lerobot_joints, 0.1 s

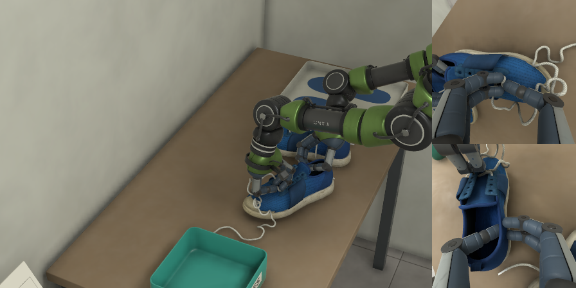R joints -11 9 57 56 -81 13, 487 20 56, 37 55 -75, 83 -56 -1, 1, tips 0 -10 129, 12 6 130, -12 10 130. L joints -9 13 65 -17 -72 -110, 515 139 67, -21 -32 -92, 50 78 -38, 0, tips 0 7 130, 12 -9 132, -12 -6 131. Torso joints 822. Base. Camera 23 1438 1213, 37 -72 -59, -89 -45 -1
{"right_j1.pos": -11.5, "right_j2.pos": 8.6, "right_j3.pos": 56.9, "right_j4.pos": 55.9, "right_j5.pos": -80.9, "right_j6.pos": 12.6, "right_grip.pos": 1, "right_thumb_x.pos": 0.0, "right_thumb_y.pos": -9.7, "right_thumb_z.pos": 128.8, "right_index_x.pos": 11.5, "right_index_y.pos": 6.4, "right_index_z.pos": 129.8, "right_middle_x.pos": -11.5, "right_middle_y.pos": 10.1, "right_middle_z.pos": 129.8, "left_j1.pos": -8.6, "left_j2.pos": 13.4, "left_j3.pos": 64.8, "left_j4.pos": -17.2, "left_j5.pos": -71.8, "left_j6.pos": -109.6, "left_grip.pos": 0, "left_thumb_x.pos": 0.0, "left_thumb_y.pos": 7.4, "left_thumb_z.pos": 129.8, "left_index_x.pos": 11.5, "left_index_y.pos": -9.0, "left_index_z.pos": 131.8, "left_middle_x.pos": -11.5, "left_middle_y.pos": -6.5, "left_middle_z.pos": 130.9, "t1.pos": 822.4, "forward.pos": 0.0, "left.pos": 0.0, "turn_left.pos": 0.0}

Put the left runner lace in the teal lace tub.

{"right_j1.pos": -11.1, "right_j2.pos": 8.3, "right_j3.pos": 55.7, "right_j4.pos": 55.8, "right_j5.pos": -80.1, "right_j6.pos": 10.1, "right_grip.pos": 0, "right_thumb_x.pos": 0.0, "right_thumb_y.pos": 7.2, "right_thumb_z.pos": 117.3, "right_index_x.pos": 11.5, "right_index_y.pos": -4.5, "right_index_z.pos": 122.9, "right_middle_x.pos": -11.5, "right_middle_y.pos": -3.3, "right_middle_z.pos": 121.7, "left_j1.pos": -8.4, "left_j2.pos": 13.3, "left_j3.pos": 65.1, "left_j4.pos": -17.0, "left_j5.pos": -71.7, "left_j6.pos": -109.7, "left_grip.pos": 0, "left_thumb_x.pos": 0.0, "left_thumb_y.pos": 1.9, "left_thumb_z.pos": 129.3, "left_index_x.pos": 11.5, "left_index_y.pos": -5.0, "left_index_z.pos": 130.3, "left_middle_x.pos": -11.5, "left_middle_y.pos": -1.0, "left_middle_z.pos": 130.4, "t1.pos": 821.7, "forward.pos": 0.0, "left.pos": 0.0, "turn_left.pos": 0.0}
